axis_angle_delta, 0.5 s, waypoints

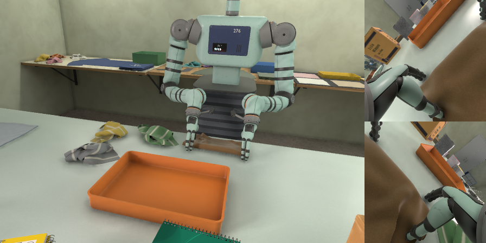R 388 -91 11, 1 0 -100, 100 0 1, 81, tips 13 -7 104, 18 85 105, 3 87 105. L 398 126 12, 1 0 -100, -100 0 -1, 79, tips 12 7 104, 18 -84 106, 4 -86 105. Base. Camera 1283 77 470, -90 -22 -37, -25 97 3

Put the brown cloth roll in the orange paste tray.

right position: -0.1 0.0 -0.1; rotation: 0.11 0.99 -0.05 0.3; gripper: 2.1; thumb: 0.1 4.3 -0.3; index: -0.1 -2.8 0.1; middle: 0.0 -1.5 0.0
left position: 0.0 0.0 0.0; gripper: 1.1; thumb: 0.2 -4.7 -0.6; index: -0.1 3.0 0.0; middle: 0.0 1.9 -0.1
base: 0.0 0.0 0.0
